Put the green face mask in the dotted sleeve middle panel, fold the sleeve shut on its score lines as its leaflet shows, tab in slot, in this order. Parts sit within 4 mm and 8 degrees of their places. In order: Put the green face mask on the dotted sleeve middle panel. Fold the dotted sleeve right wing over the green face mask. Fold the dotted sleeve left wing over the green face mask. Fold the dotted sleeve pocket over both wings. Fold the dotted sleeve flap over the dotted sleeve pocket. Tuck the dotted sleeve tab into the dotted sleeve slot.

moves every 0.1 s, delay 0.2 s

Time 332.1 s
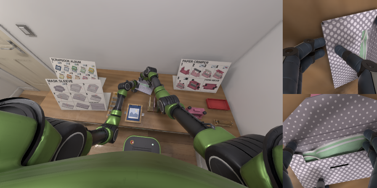C560 R506703400508600505583496445119t500430645i512566647m488567647e536628306 L484702382520595525561468573016t500517645i512484647m488484647e446655270 E506560

hold
R501501498500500500500t500504501
R500500499500500501500t500505501
R499500500m500505498
R497500500500500501500
R497500500t500502501 Lt500499501
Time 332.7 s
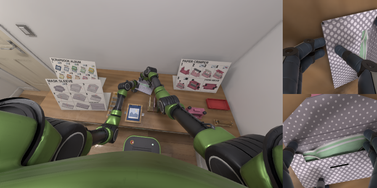C560 R506703401508600505583497445118t500433646i512566647m488568646e536629306 L484702382520595525561468573016t500517645i512484646m488484647e446655270 E506560

R496500500t500500501m500502499
R497500500t500499500m500501500
Rt500498500m500498501
Rt500497499m500496501
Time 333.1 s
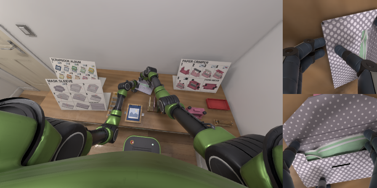C560 R505703401506600506583498444116t500436647i512566647m488571645e536628306 L484702382520595525561468573015t500517646i512484646m488484647e446655270 E506560

Rm500496501 Lt500500499
Rt500497499m500497501
Rt500497499
R500498499 Li500503500
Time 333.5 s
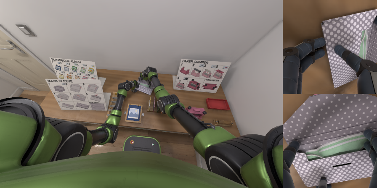C560 R504703401506600505583498445116t500434646i512566647m488569646e536628306 L484702382520595525561468573015t500517646i512484646m488484647e446655270 E506560

R500495499 Lt500500501
R502493498t500498499
R505491495t500500499
R509492490500499500500t500501500
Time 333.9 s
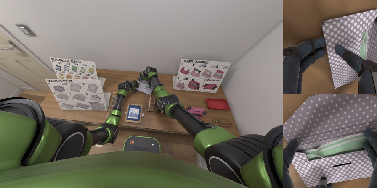C560 R504703401507600505583497445118t500431646i512566647m488567646e536628306 L484702382520595525561468573016t500517645i512484647m488484647e446655270 E506560

R514495485 Li500502499
R517497482
R519499481500499500500 Lt500499500
R519499480 Li500501499
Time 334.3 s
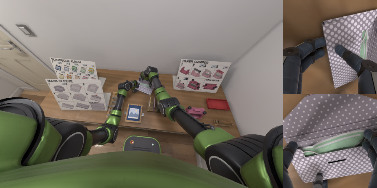C560 R507700399507600506584498445118t500432645i512566647m488567647e537632302 L484702382520595525561468573016t500518646i512485647m488484647e446655270 E506560

R519499480501499500500
R517500482
R514502486500499500500
R509503490
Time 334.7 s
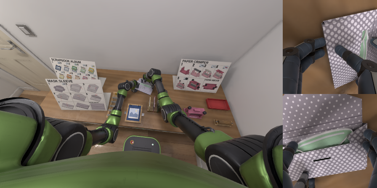C560 R513700393506600506584498446118t500432645i512566647m488567647e541638295 L484702382520595525561468573016t500517645i512484646m488484647e446655270 E506560

hold
hold
R501500499
Li500501500
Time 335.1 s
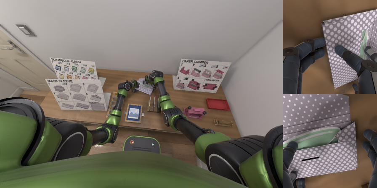C560 R516701389506600506585498447118t500432645i512566647m488567647e543641291 L484702382520595525561468573016t500517645i512484646m488484647e446655270 E506560

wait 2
R500501500500500499500
R499503501499500498500 Lt500499501
R499503501498500497500
R499503500498500497500
R499502500498500497500 Lt500499500
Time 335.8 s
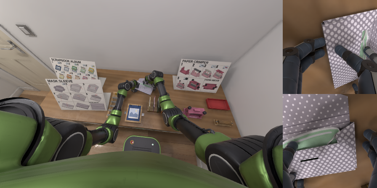C560 R516701389507600506585497447118t500432645i512566647m488567647e543641291 L484702382520595525561468573016t500517646i512484647m488484647e446655270 E506560

R498501500
R497500501
R496500501
R496500501
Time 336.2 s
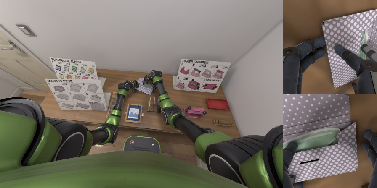C560 R516702389510599503584493447117t500432645i512566647m488567647e542640293 L484702382520595525561468573016t500517646i512484647m488484647e446655270 E506560

R496500501
R497500501
R497500501
Li500502500
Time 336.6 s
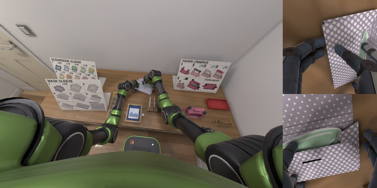C560 R515702390510599503584493447117t500432645i512566647m488567647e541639294 L484702382520595525561468573016t500517646i512484647m488484647e446655270 E506560

Rt500499500
hold
Lt500499499
Li500502499
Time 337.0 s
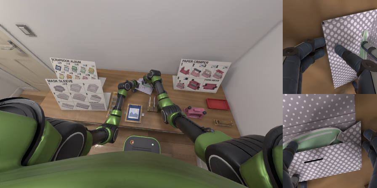C560 R514702390510599503584493447118t500432645i512566647m488567647e541639294 L484702382520595525561468573016t500517646i512484647m488484647e446655270 E506560

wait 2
R501497499
R501495500
R504494502501496504500 Li500501499
R506495505501493509500
R507498506502491513500t500501500
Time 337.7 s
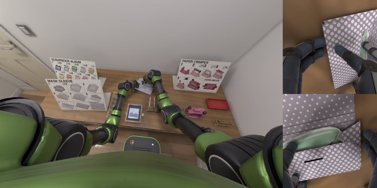C560 R514702390511599503584493447118t500431645i512566647m488567647e541639294 L484702382520595525561468573016t500518645i512484647m488484647e446655270 E506560

R507501507503491514500 Lt500498501i500501500
R503502505
R499501504502497506500
R496500502
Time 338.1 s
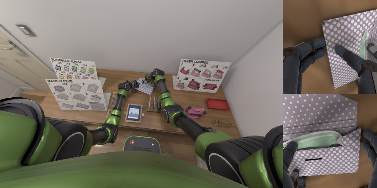C560 R516701392499600506589503454117t500432645i512566647m488567647e544638295 L484702382520595525561468573016t500517645i512484646m488484647e446655270 E506560

R495499502 Lt500499500
R495499502
R495500502
R496500502m500498501
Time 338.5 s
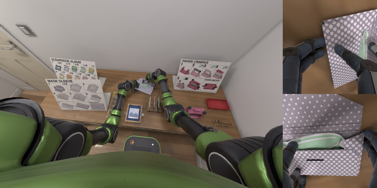C560 R515701393494600507590509457118t500432645i512568646m488568646e545638296 L484702382520595525560468573016t500517646i512484647m488484647e446655270 E506560

R496500501m500497501
Ri500497501m500496501
hold
Ri500497501m500496501 Li500502500
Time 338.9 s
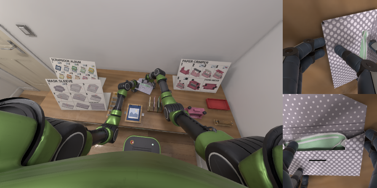C560 R514701394494600507590509457119t500432645i512569646m488569646e544637297 L484702382520595525560468573016t500517646i512483647m488484647e446655270 E506560

Ri500497501 Lt500500499
hold
Rm500497501
Li500502499
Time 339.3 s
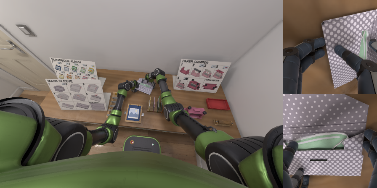C560 R513701394494600507590509457118t500432645i512567647m488567646e544637297 L484702382520595525560468573016t500517646i512484647m488484647e446655270 E506560

L501503498t500499501
hold
hold
hold
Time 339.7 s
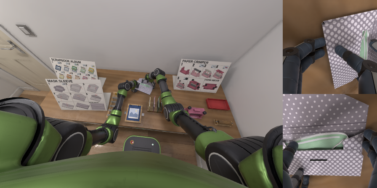C560 R513701394494600507590509457117t500432645i512567647m488567647e544637297 L484702382520595525560468573016t500517645i512484647m488484647e446655270 E506560

hold
hold
R502499498500500499500i500499500
R504498498499500498500
R501495499498500494500
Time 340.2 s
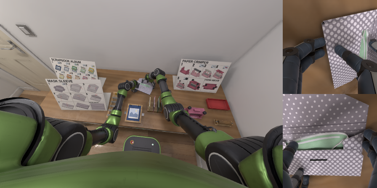C560 R513701394494600507590509457117t500432645i512567647m488567647e544637297 L484702382520595525560468573016t500517645i512484647m488484647e446655270 E506560

R495492502497501491500i500501500m500500499
R484492506499501492500m500502499 Lt500500501
R475494509501502494500
R469496512504502496500
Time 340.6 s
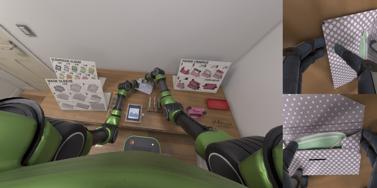C560 R514700394499600505590503456116t500432645i512566647m488565647e543636298 L484702382520595525560468573016t500517645i512484647m488484647e446655270 E506560

R466497512505502497500m500501500
R465498513505502497500
R467500512504502496500
R475503509501502493500 Lt500501500
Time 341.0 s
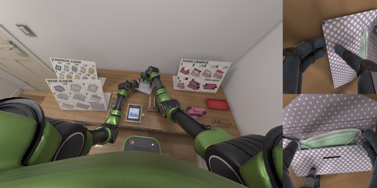C560 R505699398505600508589499455117t500432645i512567647m488567646e538632302 L484702382520595525560468573016t500517646i512484647m488484647e446655270 E506560

R484507504498502490500
R493506501497501492500
R498503499498501495500
hold
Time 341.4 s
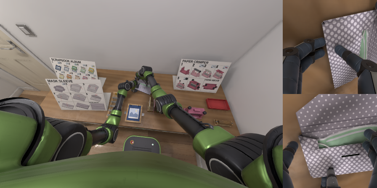C560 R496700401512599509588493452117t500432645i512567647m488567646e531625307 L484702382520595525560468573016t500517646i512484646m488484647e446655270 E506560

hold
hold
hold
R502499498 Li500501500
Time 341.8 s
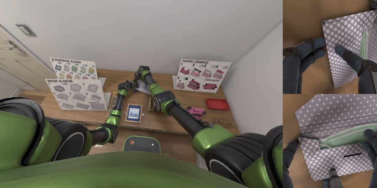C560 R496701401517598507587489452117t500432645i512567647m488567646e529622309 L484702382520595525560468573016t500518645i512484646m488484647e446655270 E506560

R504499497 Lt500499500
R506499497
R506499497
R505499497
R505500497
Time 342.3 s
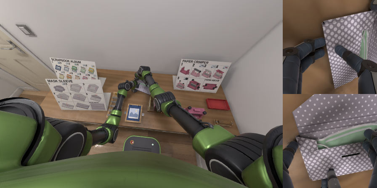C560 R497701400517598507587489452118t500432645i512567647m488567646e529623308 L484702382520595525560468573016t500517645i512484647m488484647e446655270 E506560

R505500497
hold
R504500498t500502501
Rt500503502
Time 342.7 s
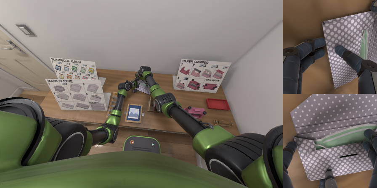C560 R498701400516598507587489452120t500430644i512567647m488567646e530625307 L484702382520595525560468573016t500517645i512484647m488484647e446655270 E506560

Rt500504502
Rt500506502
hold
Rt500507502
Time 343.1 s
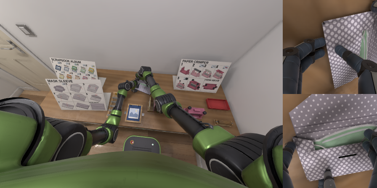C560 R498701400516598507587489452121t500428645i512567647m488567646e531626307 L484702382520595525560468573016t500517645i512484647m488484647e446655270 E506560

Rt500507502
Rt500507502
Rt500507502
Rt500507502
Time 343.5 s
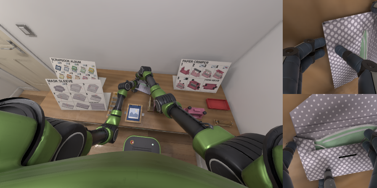C560 R498701400516598507587489452120t500430645i512567647m488567646e531626307 L485702382520595525561468573016t500517645i512484647m488484647e446655270 E506560

Rt500507502
Rt500507502
Rt500507502
Rt500507502 Lt500498500
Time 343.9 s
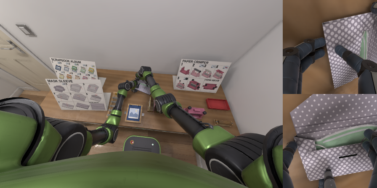C560 R498701400516598507587489452119t500431645i512567647m488567646e531626307 L485702382520595525561468573016t500517645i512484647m488484647e446655270 E506560

Rt500507502
hold
Li500501500
Rt500505501
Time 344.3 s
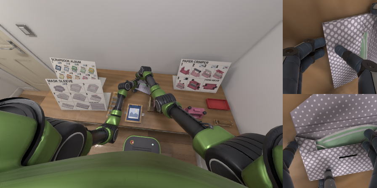C560 R498701400516598507587489452117t500433646i512567647m488567646e531626307 L485702382520595525561468573016t500517645i512484647m488484647e446655270 E506560

hold
Rt500502500 Li500501499
Rt500501500
Rt500499500
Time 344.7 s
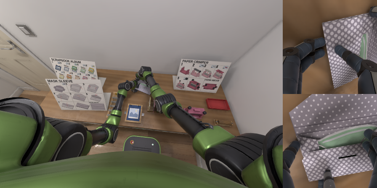C560 R498701400516598507587489452114t500436647i512567647m488567646e531626307 L485702382520595525561468573016t500517645i512484647m488484647e446655270 E506560

R500499499
R497500500t500499500 L500505499
R495500502499500499500t500499500
R495500502
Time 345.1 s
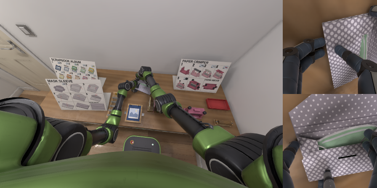C560 R498701400516598507587489452115t500434646i512567647m488567646e531626307 L484702382520595525561468573016t500517645i512484646m488484647e446655270 E506560

R496499502t500498500 Lt500499501
R499500500500501499500 Lt500500501
R501499499500501499500t500499499
R503500497 Li500502500
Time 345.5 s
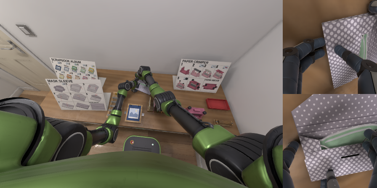C560 R497701401517598506587488452117t500433646i512567647m488567646e529623309 L485702382521595525561468573015t500516645i512483646m488484647e446655270 E506560

R504500497
R504500497
R504500498
hold
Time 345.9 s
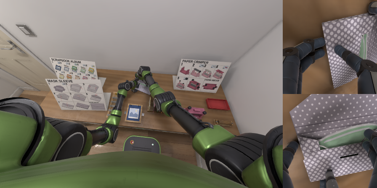C560 R498701400518598506586487451117t500432645i512567647m488567646e529623309 L485702382521595525561468573015t500517646i512484647m488484647e446655270 E506560

hold
Lt500501500
R501499499
Rt500500501
Li500502499
hold
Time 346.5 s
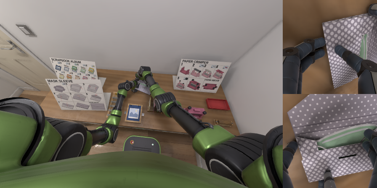C560 R498701400518598506586487451118t500432645i512567647m488567646e530624308 L484702382521595525561468573016t500517645i512484647m488484647e446655270 E506560

R499500500
R497500501
R496497502501500503500 L500505499500500500500
R497494502504499507500 L500504498501500500500i500501500
R504493503504498509500 L500503498502500499500
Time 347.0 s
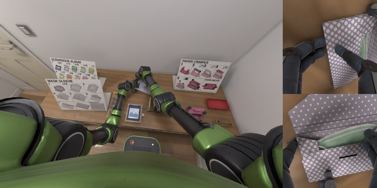C560 R498701400518598506586487451118t500432646i512567647m488567646e530624308 L484702382520595525561468573016t500517645i512484646m488484647e446655270 E506560

R513494505504498510500 L500502498503500499500t500500501
R521495508501498508500 L500501498
R526498509499498505500
R529498510497498503500 L500501498501500500500
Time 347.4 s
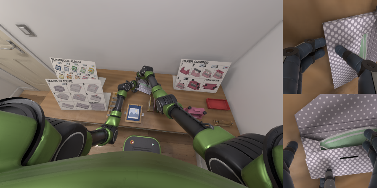C560 R499700401509599510588497452118t500432646i512567647m488567646e533627306 L484702382522594528560465572016t500518646i512485646m488484647e446655269 E506560

R530499510496498502500
R524499507497498502500 L500502499500500500500
R515499505 Lt500499500
R507499501 Li500499500
